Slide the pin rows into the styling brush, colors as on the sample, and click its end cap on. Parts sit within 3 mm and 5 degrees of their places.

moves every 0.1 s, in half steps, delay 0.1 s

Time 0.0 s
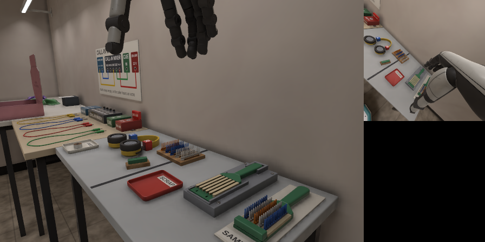C513 R490488350499600499561501580136t521485675i530648677m506649678r482650673l460647646e372436313

hold
R500504500
R500516500e500518500
R500534500e500536500
R498546500e500544500
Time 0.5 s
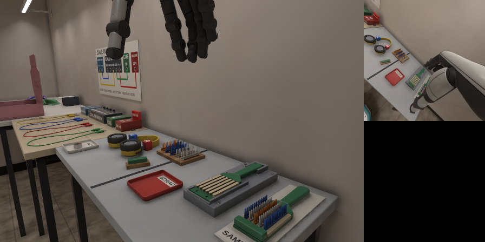C513 R490491350499600499561501580136t521485675i530648677m506649678r482650673l460647646e372437313

R498552500e498542500
R500546498e498540500
R500538498e500540500
R500536500e500540500
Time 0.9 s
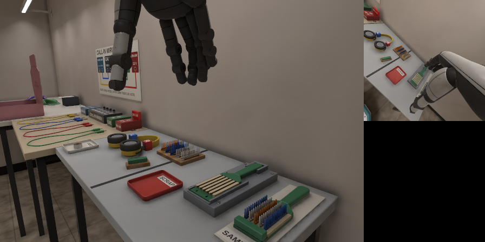C513 R490502350499600499561501580136t521485675i530648677m506649678r482650673l460647646e372446312

R498536500e500540500
R498524500e502538500
R500508500
hold
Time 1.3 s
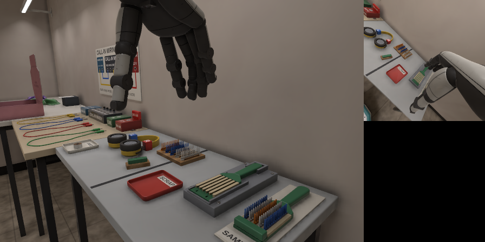C513 R490508350499600499561501580136t521485675i530648677m506649678r482650673l460647646e372455313

hold
hold
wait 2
Ri501500500r500495501
Ri502500500m501500500r500467498l502482507
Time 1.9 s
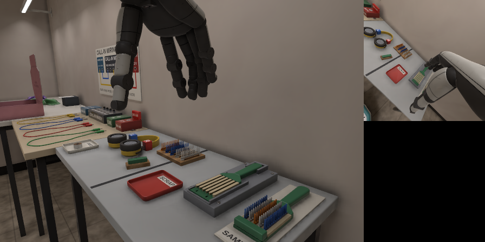C513 R490508350499600499561501580136t521485675i530648677m506649678r482650673l460647646e372456313

Ri503500500m502500500r502419471l506440504
Rm503500500r503416436l510412472
Rr503447427l508430436
Ri501500500l503468439
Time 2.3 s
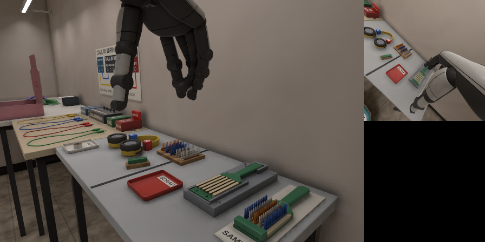C513 R490508350499600499561501580136t521484675i533648677m508649678r484571645l466586649e372456313

Rr501499486l501497468
Rr500500497l500502490
R498500502500502500500t500503501i500493501m500496500r500500496l501501495
R499502508500506500500t500509501i500488501m500491500
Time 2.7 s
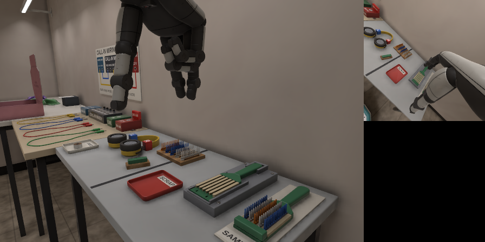C513 R490508350499600499561501580136t521484675i534648677m509649678r486556599l470554589e372456313

R503504516500512500500t500511501i500486500m500488500
R504508524500520500500t500511501i500489500m500488500
R504510532500526500500t500511500i500489500m500488500
R503512540500530498500t500512500i500487500m500488500
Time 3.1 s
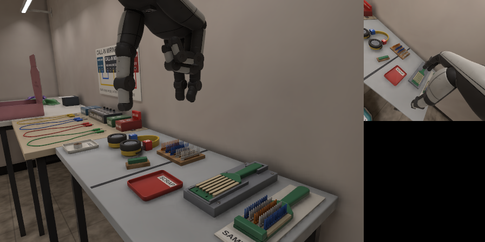C513 R491509353499600499568501573118t522496677i533633678m509637678r486557594l470555585e371456312

R506514546502534498500t500511500i500488500m500488500
R506516546502536498500t500511500i500488500m500488500
R506514546502536498500t500511500i500488500m500488500
R504514548500536498500t500510500i500488500m500488500
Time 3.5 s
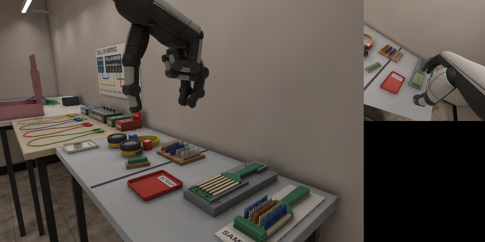C513 R492513362499600500584501554089t521509677i533618678m509622678r486557594l470555585e369456310

R506516548500536500500t500510500i500488500m500488500
R506516548502536500500t500510500i500488500m500488500
R508514545502536498500t500510500i500488500m500488500
R506514548500538498500t500510500i500488500m500488500
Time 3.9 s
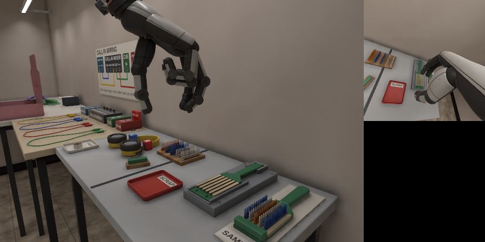C513 R494516373499600500596501528061t521522677i533602678m509607678r486557594l470555585e373456310

R506516548500538500500t500510500i500488500m500488500
R506516548500536500500t500511500i500488500m500488500
R506516546500536500500t500511500i500494500m500488500
R506516546500536500500t500512500i500494500m500495500
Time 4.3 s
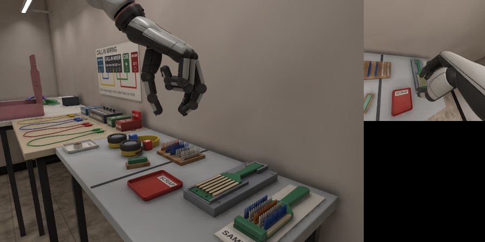C513 R495519383500600500600500500034t522534677i534587678m509591678r486557594l470555585e380455315

R506516546500536500500t500512500m500494500
R506516548500536500500t500502499m500498499
R508516545500536502500t500508497i499495498m500492498r500501498l500501498
R508516543500536502500t500503500i500500499m500498500r500501500l500501500
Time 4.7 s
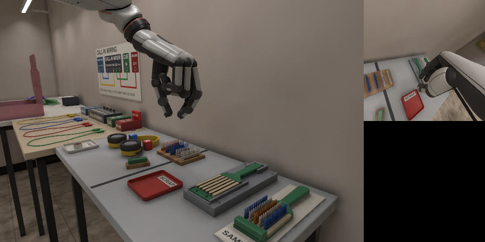C513 R497523394500600500596500472014t522547677i534582678m509583678r486557594l470555585e390457325

R506516544500536500500t500506499i500498499m500498499r500500499
R505516538500536500500t501513497i499495499m500496498r500500497l501500498
R505516530500536502500t500498501i500502501m500502501r500500499l501500500
R505514526500536502500t500498501i500502501m500501501r500500501
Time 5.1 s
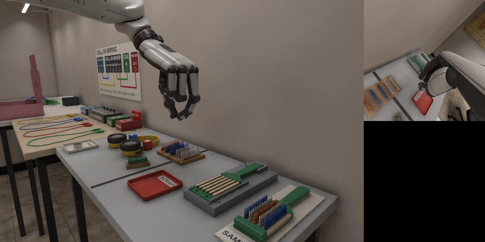C513 R498526403501600500584500446004t522553675i533578677m509579676r486557593l470556584e400462338

R504514522500534500500i501505502m500504502l500500502
R503512516500530500500
R503514516500524502500i500501500
R504524524500514502500
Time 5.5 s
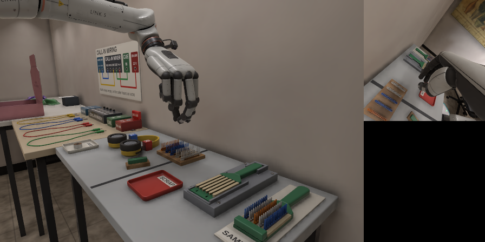C513 R499530408501600500567500426008t522552676i533582679m509581678r486557593l470556584e407468349

R507536529498506502500t499500501
R507544529
R508548523
R507550517
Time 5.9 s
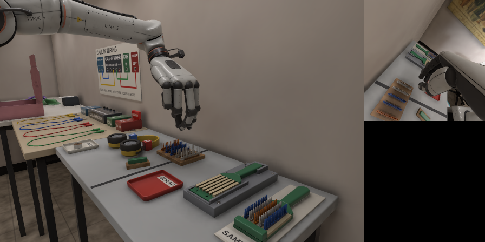C513 R501537414500600499561500421009t521551677i533582678m509582678r486557593l470556584e412475357

R504548511
R503540506
R502524502
R500512500
